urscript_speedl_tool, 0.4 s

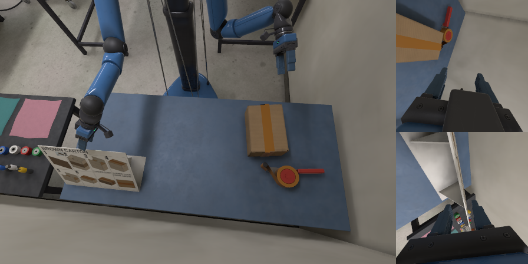R -537 774 243, -51 76 -39, -8 -50 -86, 44. L 314 662 501, 10 47 -88, 13 -88 -46, 65. Base. Camera 1067, -6 94 34, 100 6 0

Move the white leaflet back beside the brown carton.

speedl(in_tool([-0.006, 0.005, 0.026, -0.01, -0.01, 0.01]), a=5) # right
rq_move(136) # right
speedl(in_tool([0.000, 0.000, 0.000, 0.00, 0.00, 0.00]), a=5) # left
rq_move(78) # left
set_base([0.000, 0.000, 0.000])
